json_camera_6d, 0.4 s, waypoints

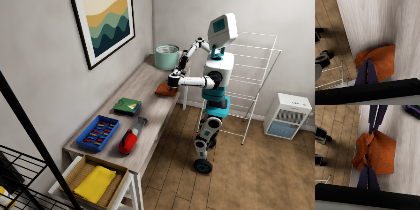R 176 -230 1939, -35 83 45, -90 -42 8, 3. L 129 -149 1835, -17 55 82, -91 -41 9, 4. Base. Camera 1111, 0 -78 -62
{"right": {"position": [0.176, -0.230, 1.939], "rotation": [-0.255, 0.375, -0.891, -0.903, -0.422, 0.081], "gripper": 0.003}, "left": {"position": [0.129, -0.149, 1.835], "rotation": [-0.388, 0.728, -0.565, -0.906, -0.415, 0.088], "gripper": 0.004}, "base": [0.000, 0.000, 0.000]}

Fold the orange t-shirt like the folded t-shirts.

{"right": {"position": [0.188, -0.209, 1.951], "rotation": [-0.270, 0.401, -0.875, -0.897, -0.436, 0.077], "gripper": 0.000}, "left": {"position": [0.139, -0.127, 1.848], "rotation": [-0.393, 0.719, -0.572, -0.900, -0.430, 0.078], "gripper": 0.000}, "base": [0.000, 0.000, 0.000]}
